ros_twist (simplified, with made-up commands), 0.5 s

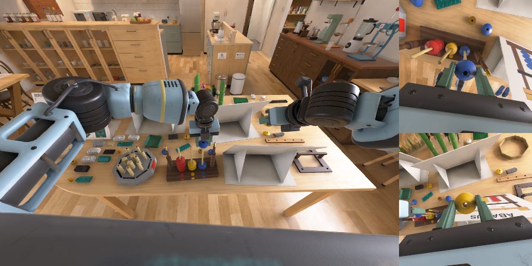R 491 -226 363, 66 10 -74, 14 -99 0, 42. L 493 7 223, 5 1 -100, 16 -99 0, 42. Base. Head 3 45. Camera 113 4 671, 70 4 -71, 5 -100 0

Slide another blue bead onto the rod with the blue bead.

right_twist: {linear: {x: 0.000, y: 0.000, z: 0.000}, angular: {x: 0.00, y: 0.00, z: 0.00}}
right_gripper: {position: 0.032}
left_twist: {linear: {x: 0.001, y: 0.000, z: -0.131}, angular: {x: 0.00, y: 0.02, z: 0.00}}
left_gripper: {position: 0.052}
cmd_vel: {linear: {x: 0.000, y: 0.000}, angular: {z: 0.000}}
head: {pan: 0.00, tilt: 0.00}
